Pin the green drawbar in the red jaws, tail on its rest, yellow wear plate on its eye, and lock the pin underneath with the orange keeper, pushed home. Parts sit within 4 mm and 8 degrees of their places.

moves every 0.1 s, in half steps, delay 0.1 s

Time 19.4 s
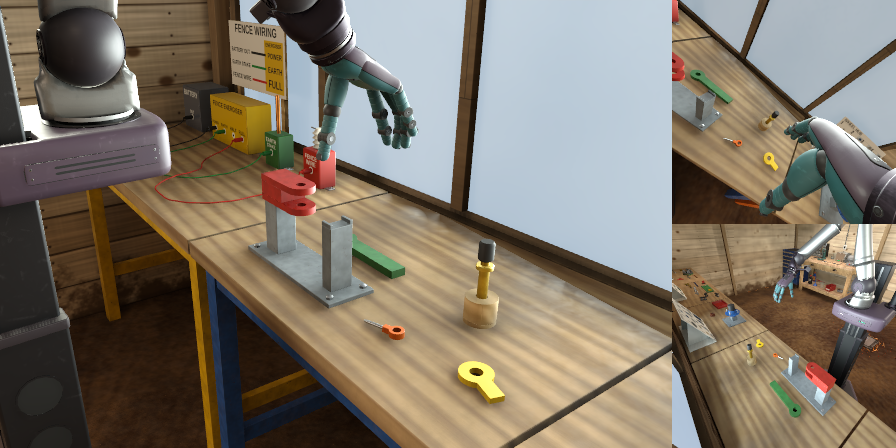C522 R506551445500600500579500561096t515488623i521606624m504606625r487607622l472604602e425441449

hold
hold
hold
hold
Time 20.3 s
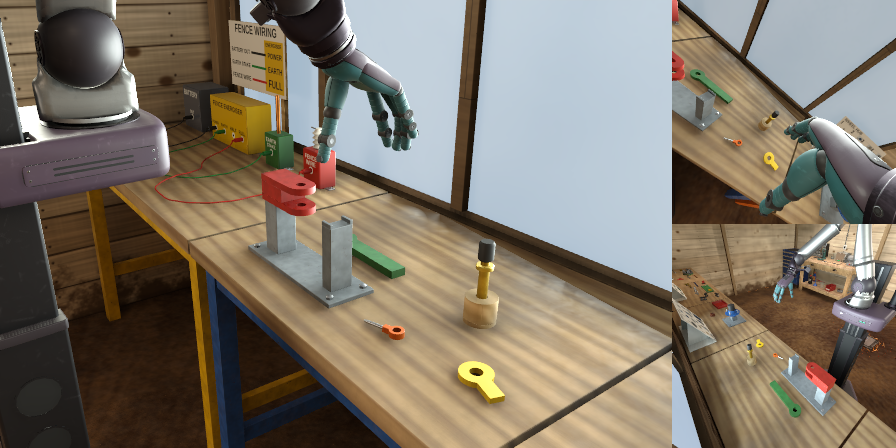C522 R507552445500600500579500562096t515488623i521606624m504606625r487607622l472604602e426442449

R500564500e505558493
R500566500e505560493
R500562500e502558496
R498558501e500556500
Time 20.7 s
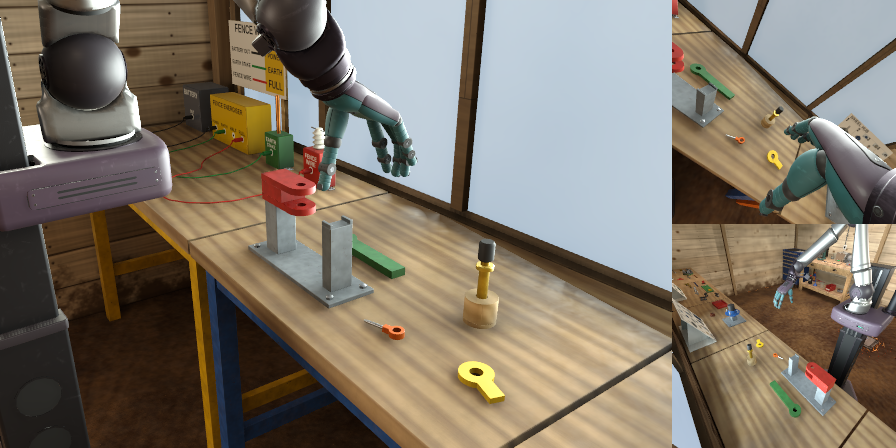C522 R507562445500600500579500562096t515488623i521606624m504606625r487607622l472604602e426450448

R498552501e498554501
R498552501e498554501
R498552501e498554501
R498552501e499554503
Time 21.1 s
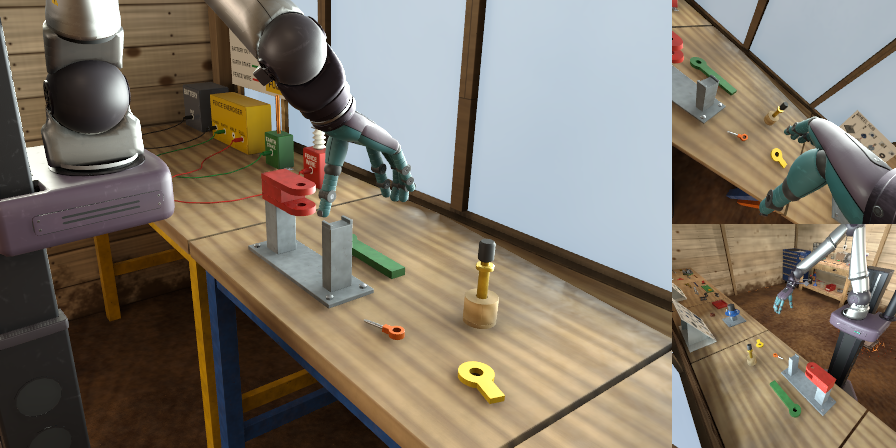C522 R507571445500600500579500562096t515488623i521606624m504606625r487607622l472604602e426459448

R498546501e497552506
R498532501e493542508
hold
R500504500
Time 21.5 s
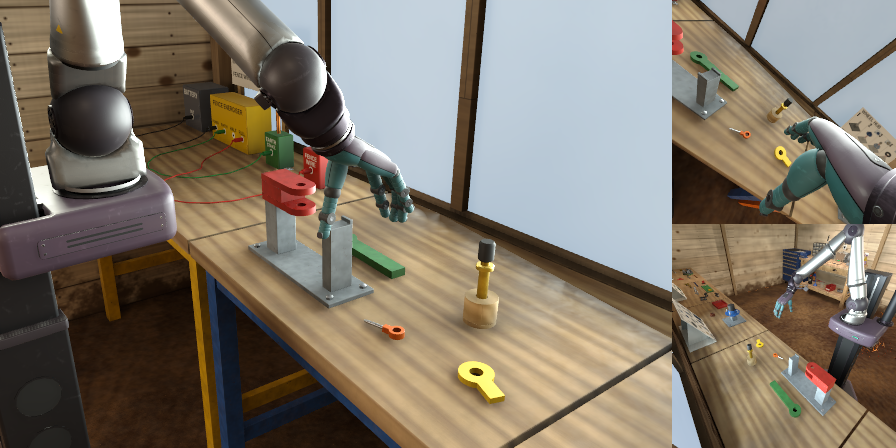C522 R507578445500600500579500562096t515488623i521606624m504606625r487607622l472604602e426467448

hold
hold
hold
R501502525500508500500t500505501i500495501m500494500r500494500l500496502
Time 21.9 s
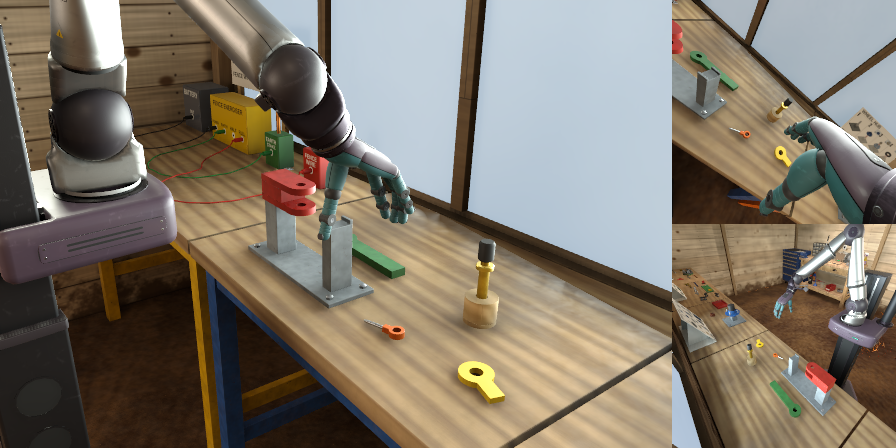C522 R507578445500600500579500562096t515488623i521606624m504606625r487607622l472604602e425469449

R503502549500516500500t500512501i500488501m500488500r500488500l500491505
R505504580500528500500i500486501m500488500r500488500
R508506597500536500500t500513500i500489500m500488500r500488500l501494503
R507508607500544500500t500502500i500501500m500499500r500494500l501495502
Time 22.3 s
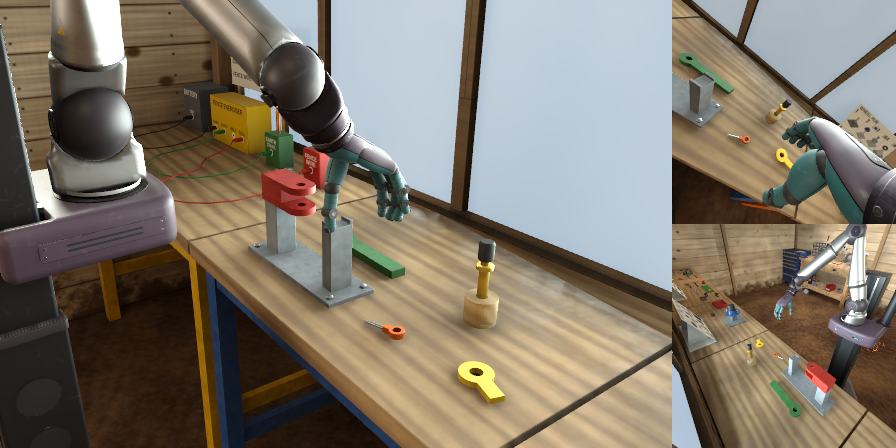C522 R508579453500600500584500554079t515499624i521592626m504594625r488595622l472596607e425468452

R507508607500548500500t500512501i500495500m500496500r500494500l501493502
R505508601500548500500t500505500i500496500m500495500r500496500l500497501
R506510594499546498500t500504500i500497500m500495500l500496501
R506508578499538498500i500499500m500499500
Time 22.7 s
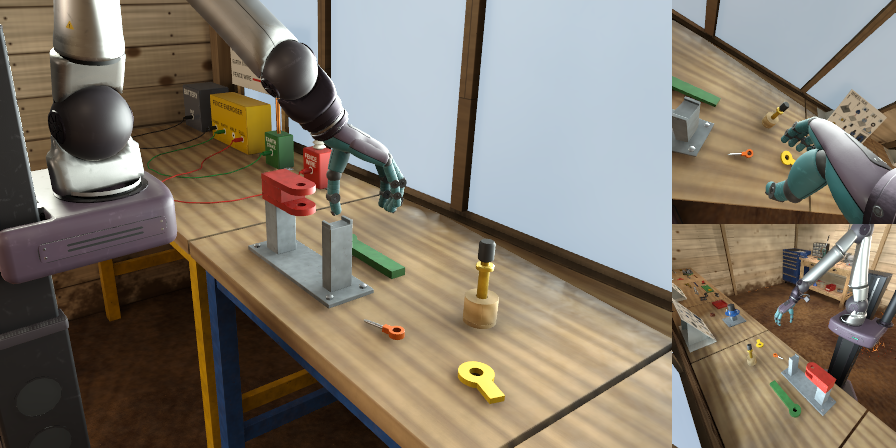C522 R509580470499600500595501530064t515509625i521587626m504588625r488587622l473590609e423465462

R506506561499530498500t501515499i500491500m500496500
R504504544500522500500t500500499i500498500m500498500
R503504537502518499500t500509500i500496500m500495500
R503504533502516499500t499492500i500503500m500501500
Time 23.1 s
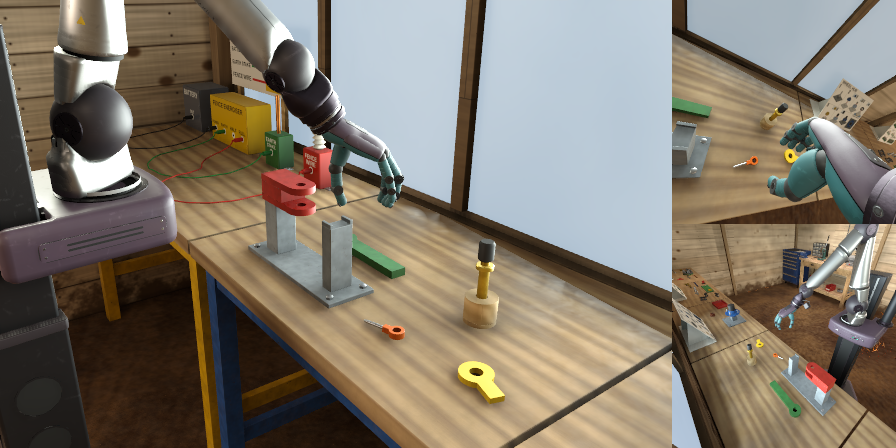C522 R510582480500600500599501513055t515514624i521583626m504585625r488586622l473588609e424464471

R503504533500516500500m500501500
R501504534500518500500
R501504534500518500500
R501506534500518500500
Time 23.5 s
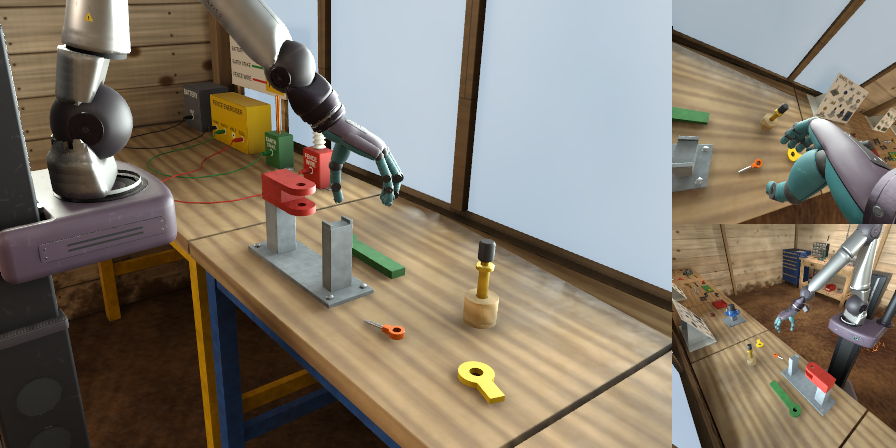C522 R510582485500600500600500504062t515509624i521585626m504586625r488586622l473588609e425464479

R503504533500518500500e500508572
R503504533500518500500e496510574
R502504536499520498500e493514580
R503508545500526500500
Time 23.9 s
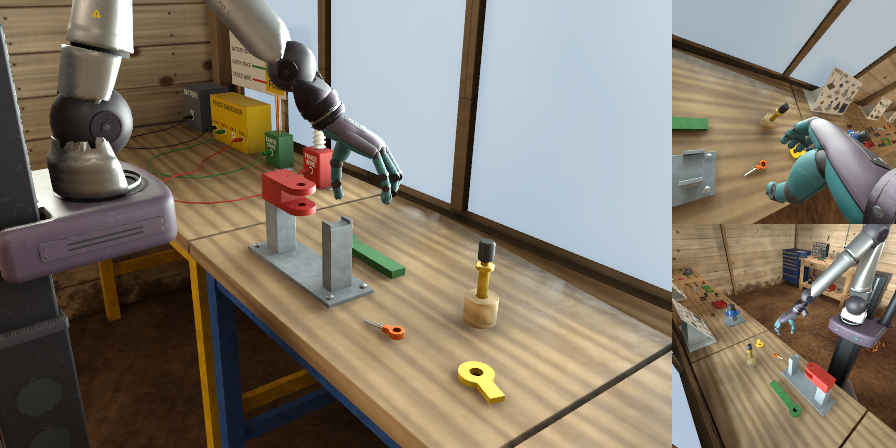C522 R511583491499600500600501493062t515508624i521585626m504586625r488586622l473588609e425465491

R504510555500532500500
R506512566500538500500
R506514575499544498500e464570657
R507516579499548498500e458584658
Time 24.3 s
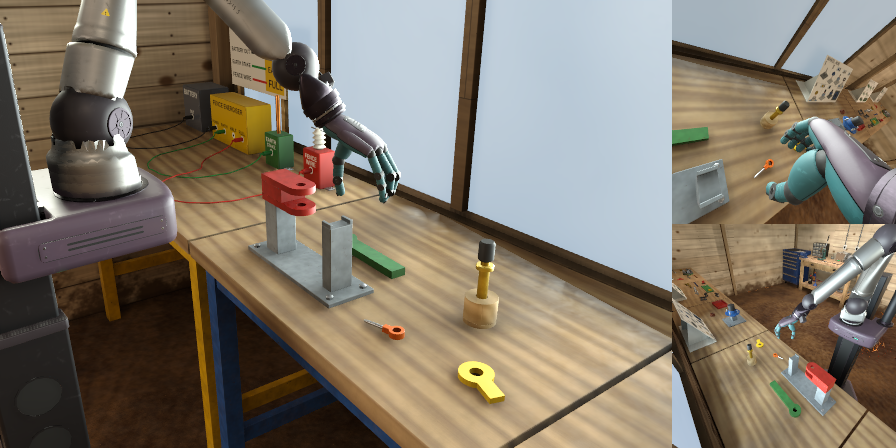C522 R511585500499600500597501476062t515508624i521585626m504586625r488586622l473588609e423470509

R507518579499550498500e456596648
R506520578499550498500e460602634
R506522575500550500500e466606617
R506524570502550499500e474604598
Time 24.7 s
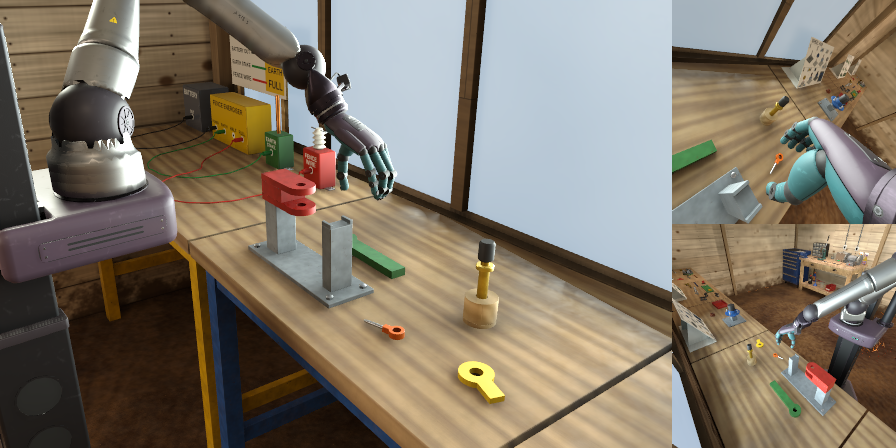C522 R513588513500600499587500450062t515508624i521585626m504586625r488586622l473588609e416485534

R505526569502550499500e484602583
R505526564500550500500
R506526561500550500500
R506528559500550500500
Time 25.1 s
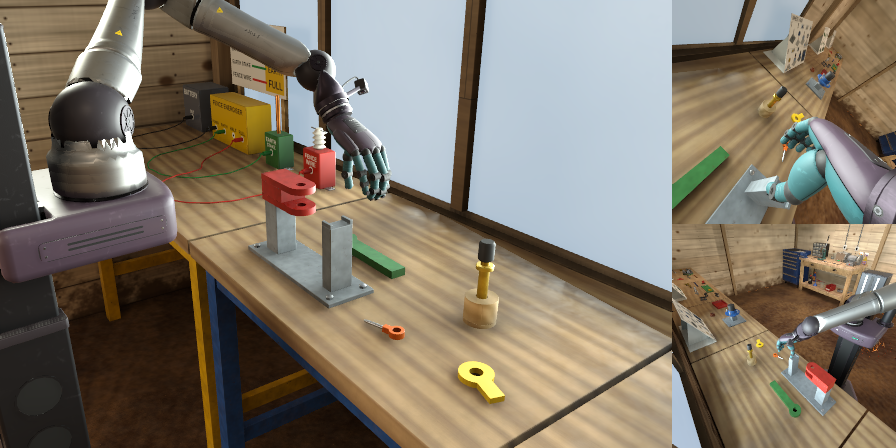C522 R513592524500600500569500428062t515508624i521585626m504586625r488586622l473588609e412501549

R505530557500550500500
R504530555500550500500
R504532551501550502500
R505532548501550502500
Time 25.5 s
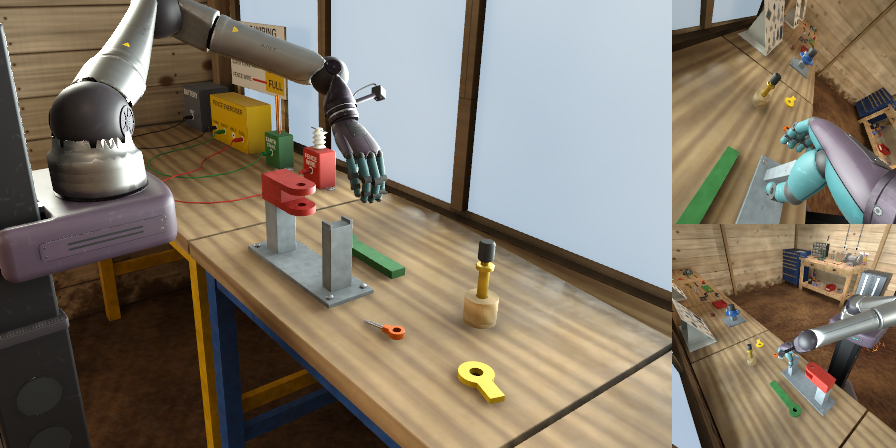C522 R514597534500600499546499411062t515508624i521585626m504586625r488586622l473588609e415514556

R504534546501550502500
R504534544500550500500
R502534540502550499500
R503534537502550499500
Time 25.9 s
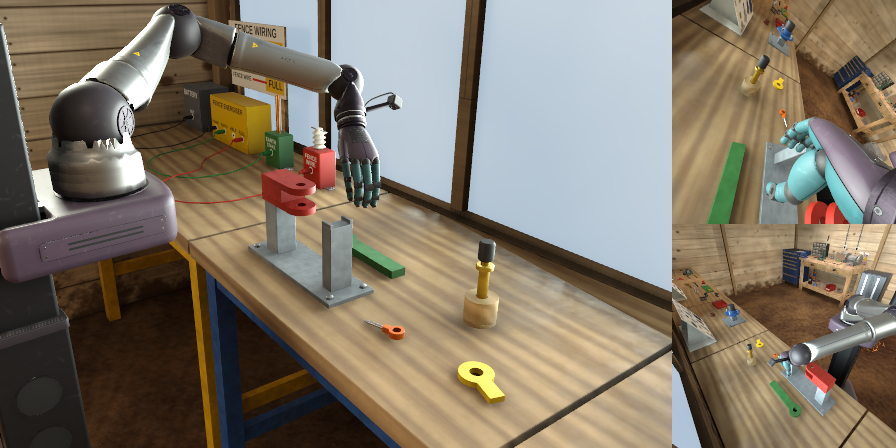C522 R515603542500600499519499402062t515508624i521585626m504586625r488586622l473588609e422524558

R504536535502550499500
R503538533501550502500
R504540530501550502500
R503540529501550502500
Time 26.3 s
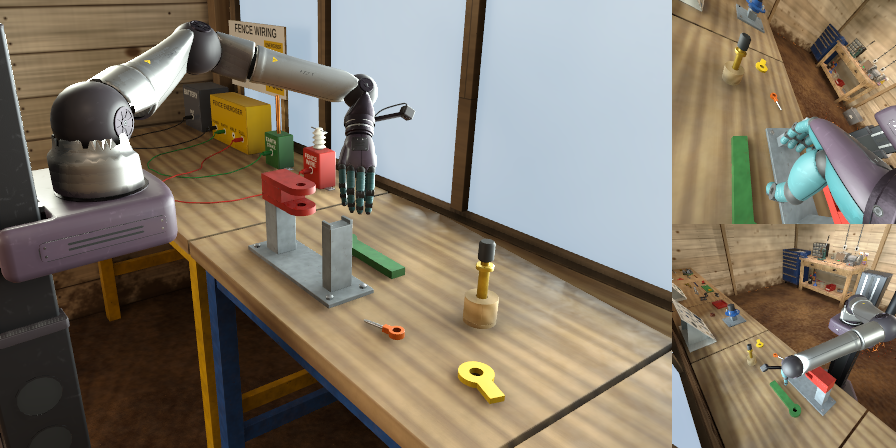C522 R516609548500600500491500400062t515508624i521585626m504586625r488586622l473588609e431532558

R503540526500550500500
R501542522500550500500
R502542520502550499500
R500544516503550501500
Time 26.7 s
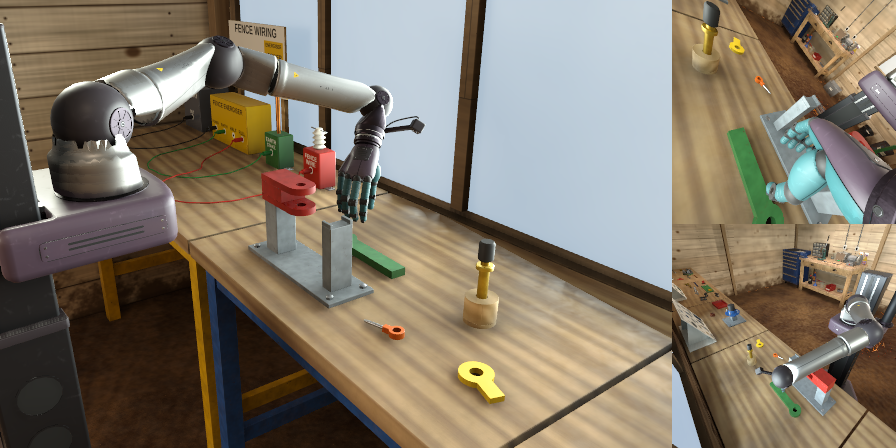C522 R516616553500600499463499407062t515508624i521585626m504586625r488586622l473588609e441538556

R502544515503550501500
R501546513501550502500
R502546511500550500500e555542468
R500546507500550500500e549542469
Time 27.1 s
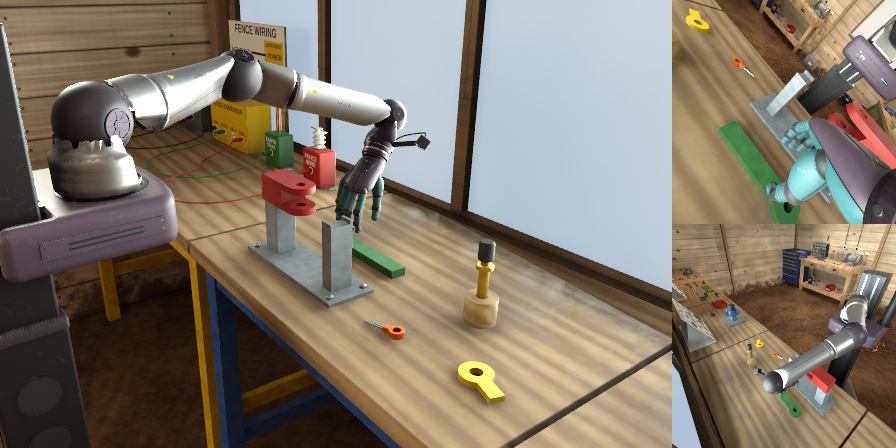C522 R516623556500600499439500421062t515508624i521585626m504586625r488586622l473588609e451544552

R500546504502548499500
R499542503503542501500
R500536500503532501500
R499526498500522500500
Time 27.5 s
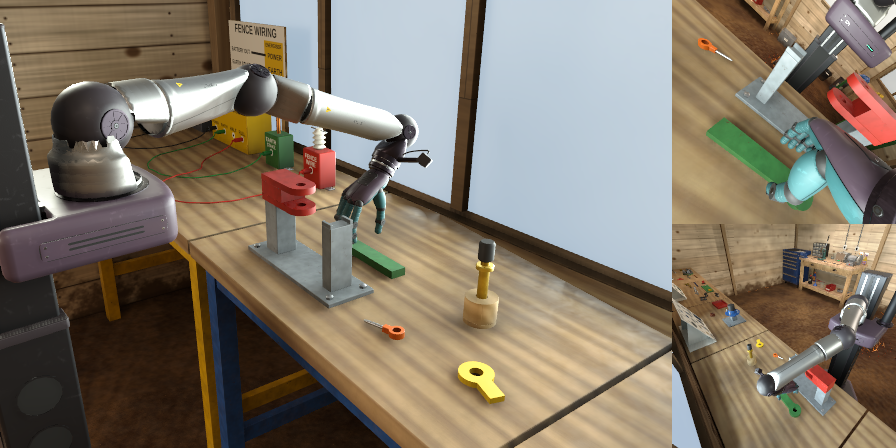C522 R517631557500600500420500440062t515508624i521585626m504586625r488586622l473588609e459550547

R499516498500512500500
hold
R499500498
hold
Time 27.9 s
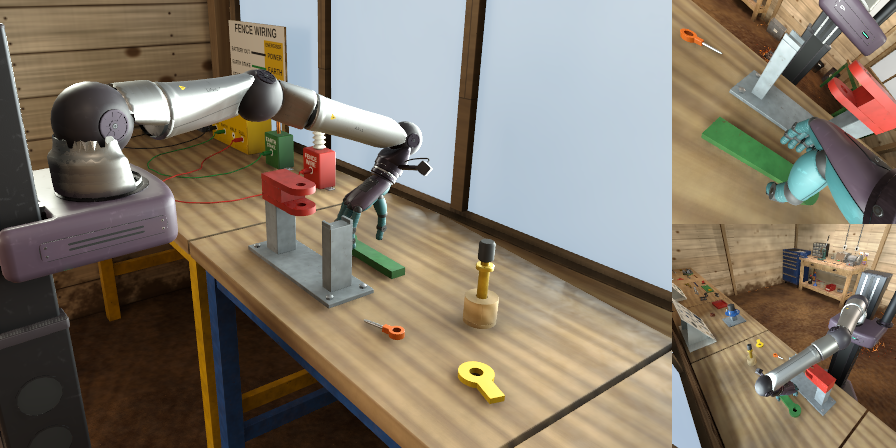C522 R516634557500600499416500446062t515508624i521585626m504586625r488586622l473588609e461553545

hold
hold
hold
R500498496
R499498494
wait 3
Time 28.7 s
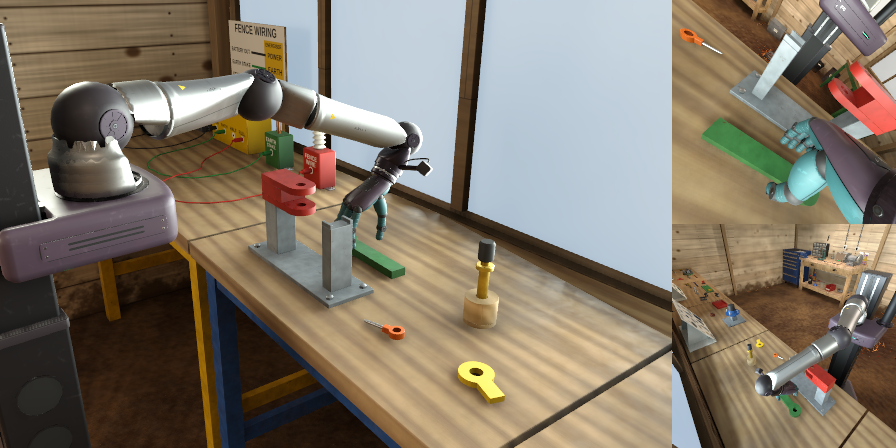C522 R516634557500600500416500446062t515508624i521585626m504586625r488586622l473588609e461552545

R501510497t500506500i500496500m500495500r500495500l500495500
R500522496
R500530496m500495500r500495500l500496500
R500530496t500504500i500496500m500495500r500495500l500496500
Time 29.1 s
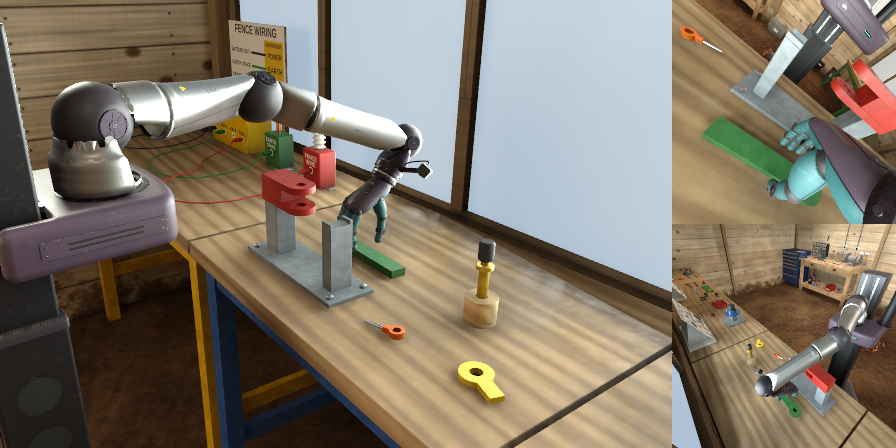C522 R517636557500600500416500446054t515513624i521582626m504581625r488582622l473583609e462553545

R500528496502498499500t500504500i500495500m500495500r500495500l500496500
R501524497t500504500i500495500m500495500r500495500l500496500
R501516497t500504500i500494500m500495500r500495500l500496500
Rt500504500i500494500m500495500r500495500l500496500
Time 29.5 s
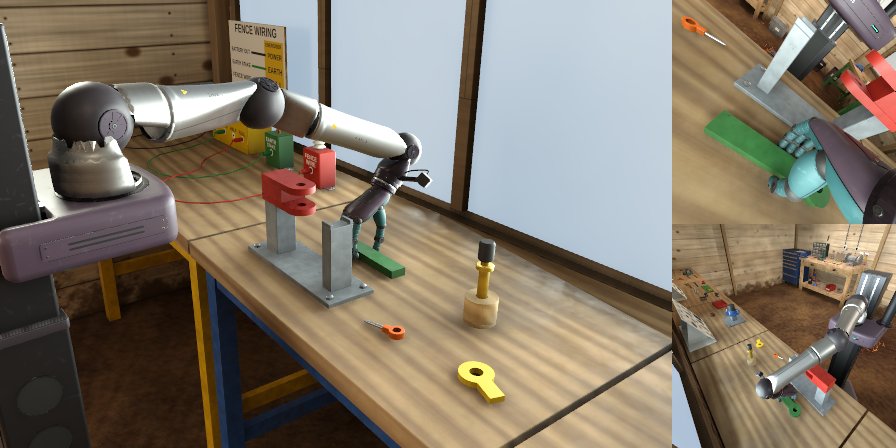C522 R517640557500600500416500445044t515517624i521576626m504575625r488576622l473578609e462556544

Rt500504500i500493500m500495500r500495500l500496500
Rt500504500i500493500m500495500r500495500l500496500
Rt500504500i500498500m500499500r500495500l500496500
R499498498t500504500i500499499r500495500l500495500
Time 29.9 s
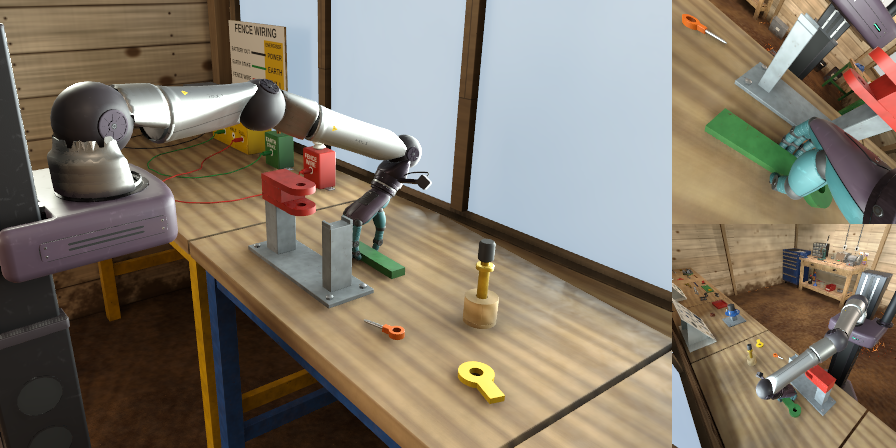C522 R517641557500600500416500445034t515521624i521570626m504571626r488570622l473573609e463557544

Rt501507499i500493498m500497499r500498499l500492500
Rt502521494i500484496m500492497r500496499
Rt503535487i499478493m500488496r500494498
Rt504537485i499477493
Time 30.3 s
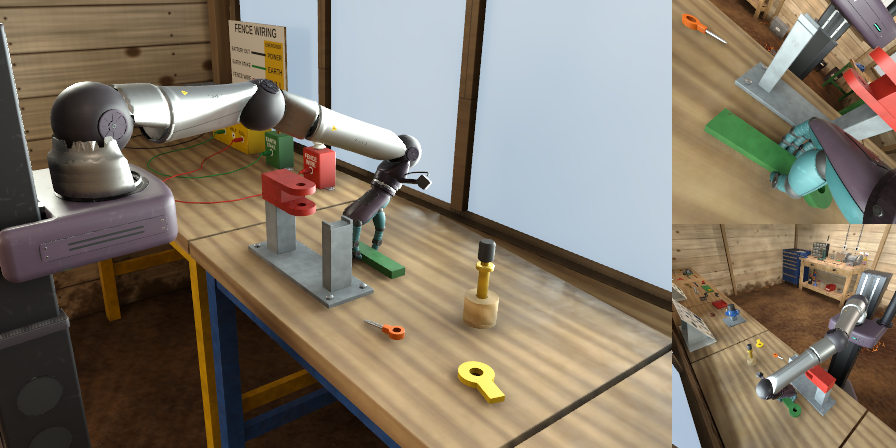C522 R517641557500600500417500445031t515524624i521569626m504570625r487570622l473565609e463557544

Rt504537485i499476492m500488496l500499500
hold
hold
R499498498500502500500m501488496
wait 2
Rr501494498l500497499
hold
R499482494
R497452490500500500500
